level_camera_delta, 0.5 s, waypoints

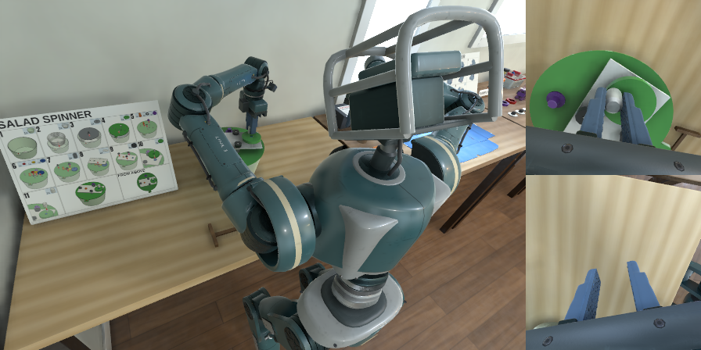R 371 491 826, 0 100 0, 75 0 -66, 34. L 4 521 804, -1 100 -1, 50 0 -87, 19. Base. Camera 695, 6 68 73, 100 -9 0

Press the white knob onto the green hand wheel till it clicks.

R500500500 L500505500500500500515 B500500500
